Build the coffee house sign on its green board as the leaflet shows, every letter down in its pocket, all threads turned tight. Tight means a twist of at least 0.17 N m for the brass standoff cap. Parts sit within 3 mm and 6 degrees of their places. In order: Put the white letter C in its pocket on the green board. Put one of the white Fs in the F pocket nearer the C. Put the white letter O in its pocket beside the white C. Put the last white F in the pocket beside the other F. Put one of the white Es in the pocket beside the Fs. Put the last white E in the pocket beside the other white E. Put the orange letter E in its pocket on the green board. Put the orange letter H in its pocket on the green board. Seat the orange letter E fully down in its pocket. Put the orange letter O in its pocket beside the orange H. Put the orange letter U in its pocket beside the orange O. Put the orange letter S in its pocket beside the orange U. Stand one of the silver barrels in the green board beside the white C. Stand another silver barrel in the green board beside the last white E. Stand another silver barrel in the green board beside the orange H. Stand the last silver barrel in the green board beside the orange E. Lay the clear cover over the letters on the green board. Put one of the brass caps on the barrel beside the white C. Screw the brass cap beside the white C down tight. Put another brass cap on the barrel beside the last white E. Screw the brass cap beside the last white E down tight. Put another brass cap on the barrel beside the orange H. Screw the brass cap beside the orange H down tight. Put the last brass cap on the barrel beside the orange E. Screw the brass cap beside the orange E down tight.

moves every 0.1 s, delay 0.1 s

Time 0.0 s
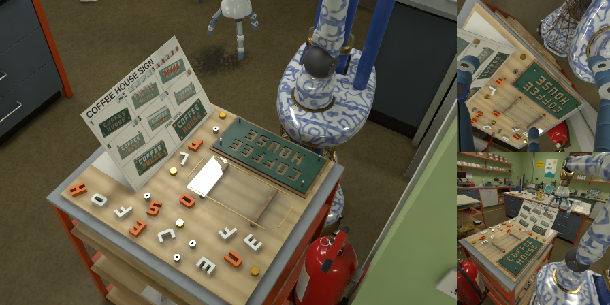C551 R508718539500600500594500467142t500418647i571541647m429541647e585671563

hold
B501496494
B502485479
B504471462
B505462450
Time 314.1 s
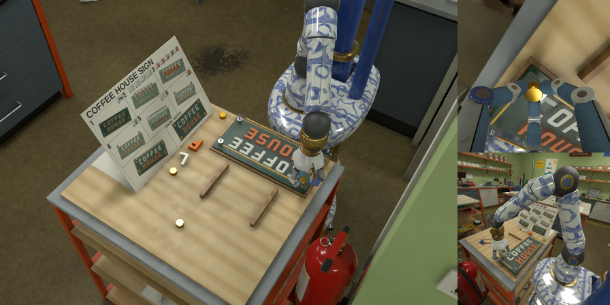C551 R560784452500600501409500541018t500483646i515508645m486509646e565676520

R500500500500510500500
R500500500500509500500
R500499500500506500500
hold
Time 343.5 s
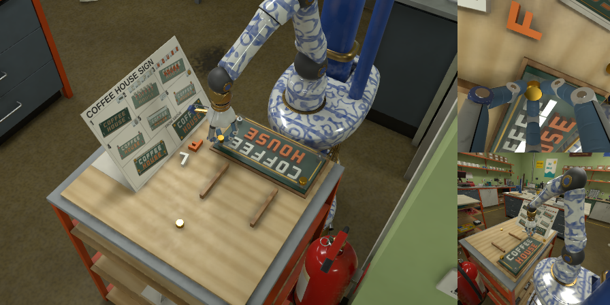C551 R497784494500600501563499578019t500482646i515509646m485508646e551675533

Rt500510495i490492494m512492493
R499499500500499500500t500503498i496497498m504497498
R499499500500496500500t500499500i501500500m499500500
R500499500500486500500t500499500i501501500m499500500
R500499500500474500500t500498500i502501500m499501500
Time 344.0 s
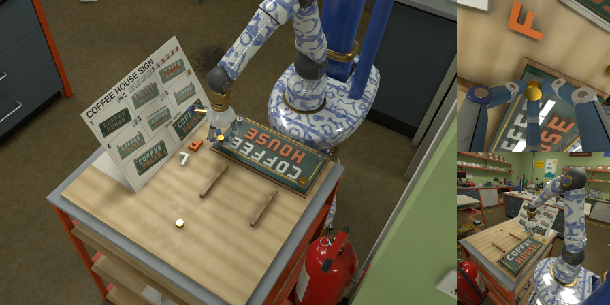C551 R497784494500600501558499581023t500480646i516510647m483508647e551675533

R500500500500461500500t500498500i502501500m499501500
R500500500500451500500t500497500i503501500m498502499
R500500500500447499500t500498500
R500500500500447499500i502501500m497502500
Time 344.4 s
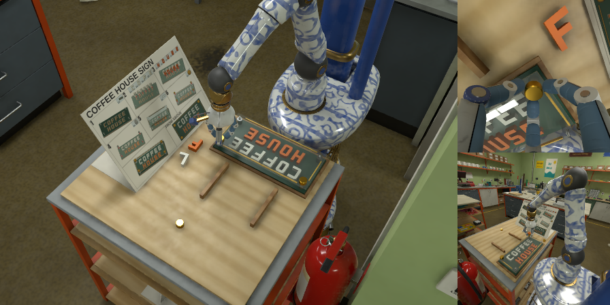C551 R497784494500600501499499600027t500477646i519512647m482510646e551675534

R500500500500447500500
R500500500500446500500i501500500
R500500500500446499500t500499500
R500500500500447499500m500501500
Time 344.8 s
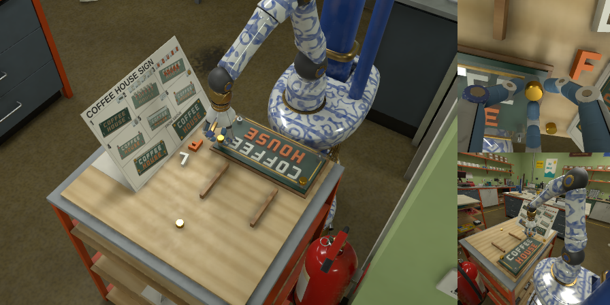C551 R497784494500600501427499568031t500477646i520512647m479511647e550675535

R500499500500447499500
R500499500500446499500
R500500500500446499500e495500506
R500500500500447500500
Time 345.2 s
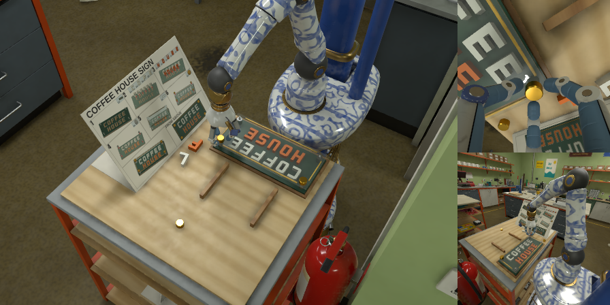C551 R497783494500600501400500494032t500476646i520512647m479512647e549675536

R500500500500446500500
R500500500500447499500
R500500500500447499500
R500500500500446499500
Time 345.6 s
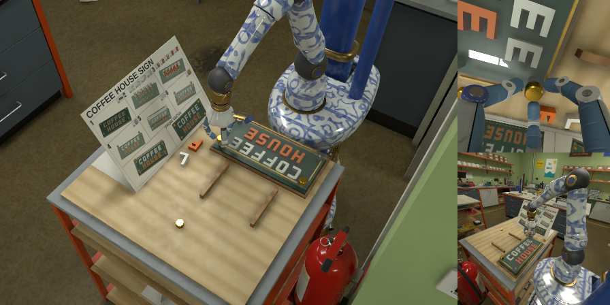C551 R497784494500600501435501424032t500476646i520512647m479512647e547675539

R500500500500446499500
R500500500500447500500
R500500500500447500500
R500499500500448499500e494501507
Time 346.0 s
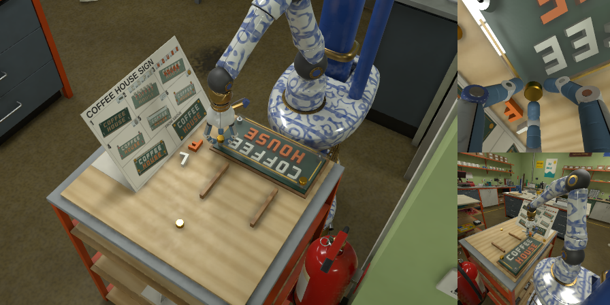C551 R497784494500600501511501401032t500476646i520512647m479512647e546675540

R500499500500456499500
R500500501500466500500
R501500500500481500500
R500500500500493500500
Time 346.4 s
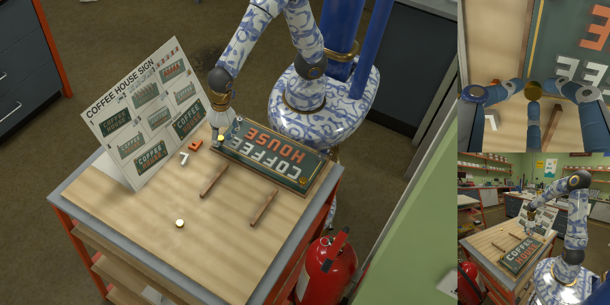C551 R497784494500600501565501424032t500476646i520512647m479512647e544675542

hold
hold
R500500500500502500500t500502500i497498500m502499500
R499500500500503500500t500504500i495497500m504497500
